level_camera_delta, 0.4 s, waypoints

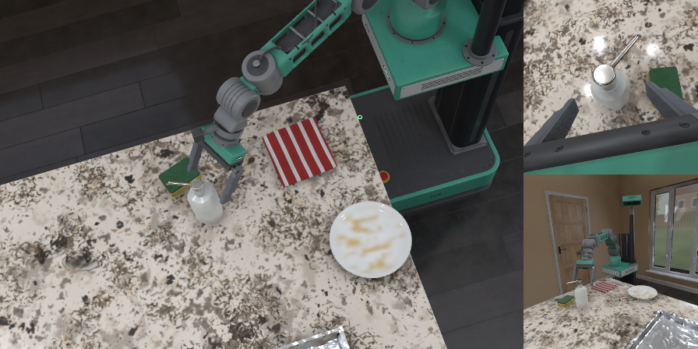R -284 1545 710, -38 85 -36, -69 0 73, 110. Camera 1685, -9 90 42, 99 10 0

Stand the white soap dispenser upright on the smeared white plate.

R477551478499500500460
